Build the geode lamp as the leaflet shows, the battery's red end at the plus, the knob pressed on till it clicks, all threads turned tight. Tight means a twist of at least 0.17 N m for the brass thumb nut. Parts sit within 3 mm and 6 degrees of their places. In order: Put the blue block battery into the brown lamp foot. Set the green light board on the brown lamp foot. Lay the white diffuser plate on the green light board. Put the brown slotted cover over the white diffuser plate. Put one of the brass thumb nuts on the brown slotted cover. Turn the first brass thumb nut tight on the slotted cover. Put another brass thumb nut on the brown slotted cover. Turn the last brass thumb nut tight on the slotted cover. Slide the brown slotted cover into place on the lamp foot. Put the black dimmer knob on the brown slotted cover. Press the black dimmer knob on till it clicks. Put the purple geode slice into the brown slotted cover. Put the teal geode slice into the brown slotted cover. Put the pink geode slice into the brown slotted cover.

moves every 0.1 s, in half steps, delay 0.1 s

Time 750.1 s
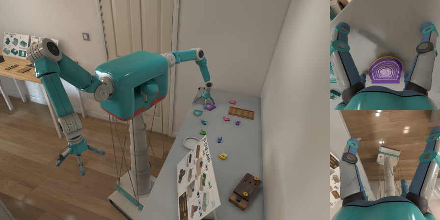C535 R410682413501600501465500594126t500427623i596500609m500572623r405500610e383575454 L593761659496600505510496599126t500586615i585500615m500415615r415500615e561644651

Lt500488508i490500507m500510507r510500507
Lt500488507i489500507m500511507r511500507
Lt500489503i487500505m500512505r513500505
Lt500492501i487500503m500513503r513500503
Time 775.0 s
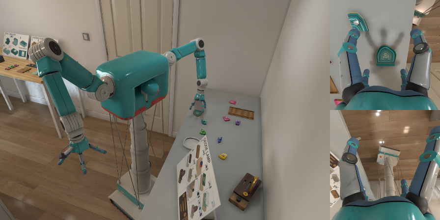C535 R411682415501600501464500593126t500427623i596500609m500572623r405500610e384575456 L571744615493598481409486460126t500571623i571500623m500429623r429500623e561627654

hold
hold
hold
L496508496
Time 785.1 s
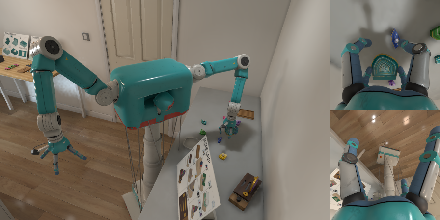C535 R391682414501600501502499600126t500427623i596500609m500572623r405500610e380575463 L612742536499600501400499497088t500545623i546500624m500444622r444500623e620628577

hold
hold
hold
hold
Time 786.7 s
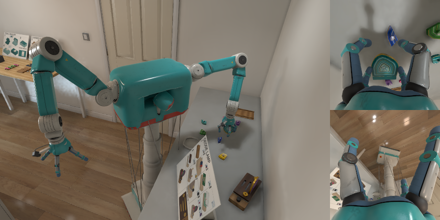C535 R392682412501600500501500600126t500427623i596500609m500572623r405500610e381575461 L611741539500600500400500495088t500545623i546500624m500444622r444500623e619628580

hold
hold
hold
hold
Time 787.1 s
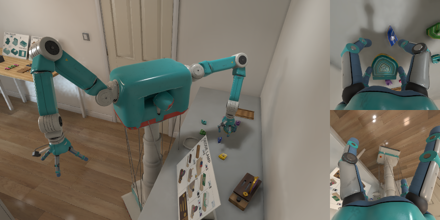C535 R392682412501600500501500600126t500427623i596500609m500572623r405500610e381575461 L611741539500600500400500495088t500545623i546500624m500444622r444500623e619628580

hold
hold
hold
hold
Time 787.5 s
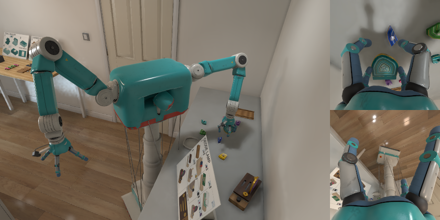C535 R392682413501600500501500600126t500427623i596500609m500572623r405500610e381575461 L611741539500600500400500495088t500545623i546500624m500444622r444500623e619628580

hold
hold
hold
hold
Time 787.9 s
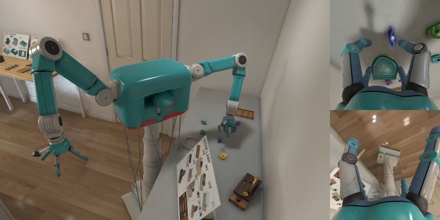C535 R392682413501600500501500600126t500427623i596500609m500572623r405500610e381575461 L611741539500600500400500495088t500545623i546500624m500444622r444500623e619628580

hold
hold
hold
hold
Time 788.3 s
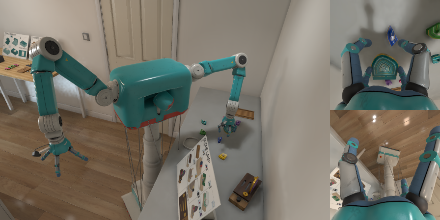C535 R392682413501600500501500600126t500427623i596500609m500572623r405500610e381575461 L611741539500600500400500495088t500545623i546500624m500444622r444500623e619628580

hold
hold
hold
hold
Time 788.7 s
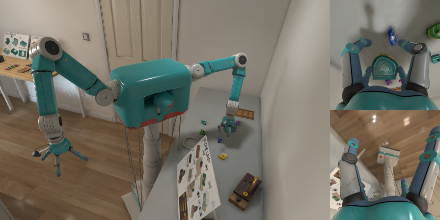C535 R392682413501600500501500600126t500427623i596500609m500572623r405500610e381575461 L611741539500600500400500495088t500545623i546500624m500444622r444500623e619628580

hold
hold
hold
hold
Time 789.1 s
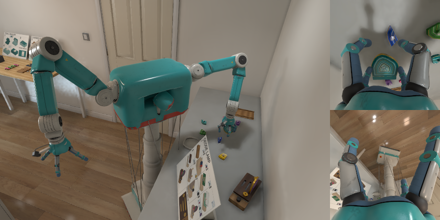C535 R392682413501600500501500600126t500427623i596500609m500572623r405500610e381575461 L611741539500600500400500495088t500545623i546500624m500444622r444500623e619628580

hold
hold
hold
hold
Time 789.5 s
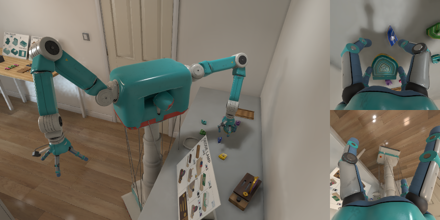C535 R392682413501600500501500600126t500427623i596500609m500572623r405500610e381575461 L611741539500600500400500495088t500545623i546500624m500444622r444500623e619628580

hold
hold
hold
L508494488492500501500
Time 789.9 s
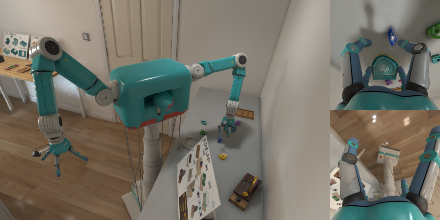C535 R392682413501600500501500600126t500427623i596500609m500572623r405500610e381575461 L611741539500600500400500495088t500545623i546500624m500444622r444500623e619628580

L518490474484500502500
L527486460476500505500
L533482447469496508500
L536480437463490510500
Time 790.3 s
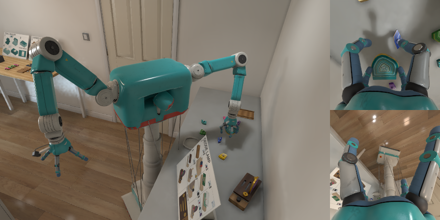C535 R392682413501600500501500600126t500427623i596500609m500572623r405500610e381575461 L615740533497599489400497496088t500545623i546500624m500444622r444500623e618626580

L534478431459486509500
L530476426458480508500
L523476425461474509500
L516476425461470509500
